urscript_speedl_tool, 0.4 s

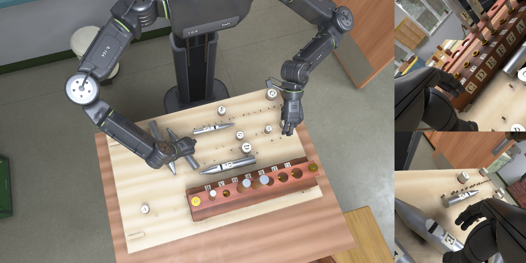R -58 1071 306, 0 100 1, 81 0 59, 45, tips 12 11 105, 20 68 106, 6 68 106, -8 34 56, -18 32 50. L 303 989 370, 3 99 -16, -4 16 99, 47, tips 12 -10 105, 20 -69 106, 6 -70 105, -8 -33 55, -18 -32 50. Base. Camera 1133, -1 94 33, 100 1 0

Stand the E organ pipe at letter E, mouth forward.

speedl(in_tool([-0.001, 0.000, 0.061, 0.00, 0.00, 0.00]), a=5) # right
rq_move(113) # right
set_thumb([0.000, 0.000, 0.000]) # right
set_index([0.000, 0.000, 0.000]) # right
set_middle([0.000, 0.000, 0.000]) # right
set_ring([0.000, 0.000, 0.000]) # right
set_little([0.000, 0.000, 0.000]) # right
speedl(in_tool([0.000, 0.000, 0.000, 0.00, 0.00, 0.00]), a=5) # left
rq_move(105) # left
set_thumb([0.000, 0.000, 0.000]) # left
set_index([0.000, 0.000, 0.000]) # left
set_middle([0.000, 0.000, 0.000]) # left
set_ring([0.000, 0.000, 0.000]) # left
set_little([0.000, 0.000, 0.000]) # left
set_base([0.000, 0.000, 0.000])
